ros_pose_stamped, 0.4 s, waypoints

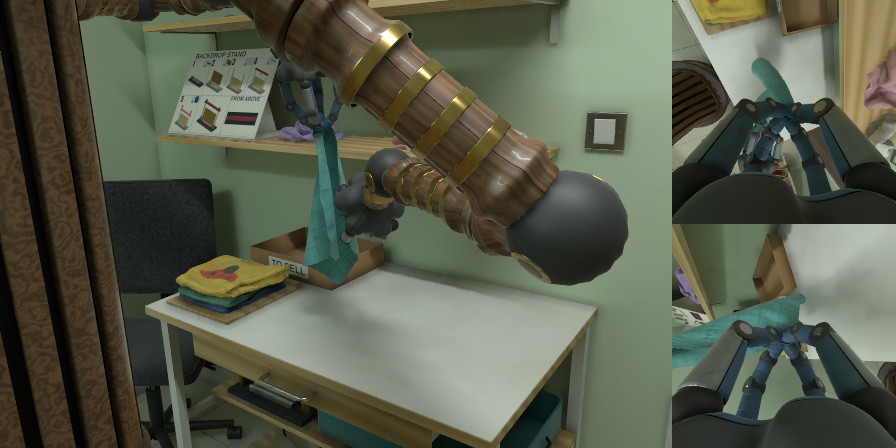R 576 -49 282, 55 64 -54, -77 15 -61, 4, tips 0 -13 176, 9 -2 174, -1 10 174, -10 0 175. L 613 73 484, 30 6 -95, 82 49 29, 0, tips 0 12 177, 10 2 176, -1 -7 174, -13 -2 177. Base. Camera -357 -725 617, 76 59 -28, 61 -79 -4
right_pose: {position: {x: 0.5758, y: -0.0489, z: 0.2820}, orientation: {x: -0.653, y: 0.586, z: 0.010, w: 0.480}}
right_gripper: {position: 0.0036}
right_thumb: {thumb_x: 0.0000, thumb_y: -0.0127, thumb_z: 0.1758}
right_index: {index_x: 0.0091, index_y: -0.0020, index_z: 0.1743}
right_middle: {middle_x: -0.0014, middle_y: 0.0105, middle_z: 0.1740}
right_ring: {ring_x: -0.0104, ring_y: 0.0000, ring_z: 0.1752}
left_pose: {position: {x: 0.6135, y: 0.0726, z: 0.4837}, orientation: {x: 0.492, y: 0.856, z: 0.103, w: 0.118}}
left_gripper: {position: 0.0000}
left_thumb: {thumb_x: 0.0000, thumb_y: 0.0122, thumb_z: 0.1771}
left_index: {index_x: 0.0099, index_y: 0.0025, index_z: 0.1759}
left_middle: {middle_x: -0.0005, middle_y: -0.0072, middle_z: 0.1738}
left_ring: {ring_x: -0.0129, ring_y: -0.0019, ring_z: 0.1768}
base: {forward: 0.0000, left: 0.0000, turn_left: 0.000}

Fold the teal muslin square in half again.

right_pose: {position: {x: 0.5715, y: -0.0681, z: 0.2918}, orientation: {x: -0.702, y: 0.574, z: 0.013, w: 0.422}}
right_gripper: {position: 0.0000}
right_thumb: {thumb_x: 0.0000, thumb_y: 0.0038, thumb_z: 0.1648}
right_index: {index_x: -0.0149, index_y: 0.0000, index_z: 0.1563}
right_middle: {middle_x: -0.0003, middle_y: -0.0134, middle_z: 0.1574}
right_ring: {ring_x: 0.0154, ring_y: 0.0000, ring_z: 0.1561}
left_pose: {position: {x: 0.6062, y: 0.0841, z: 0.4693}, orientation: {x: 0.580, y: 0.804, z: 0.079, w: 0.109}}
left_thumb: {thumb_x: 0.0000, thumb_y: -0.0076, thumb_z: 0.1633}
left_index: {index_x: -0.0171, index_y: 0.0003, index_z: 0.1557}
left_middle: {middle_x: -0.0002, middle_y: 0.0167, middle_z: 0.1557}
left_ring: {ring_x: 0.0177, ring_y: 0.0005, ring_z: 0.1550}
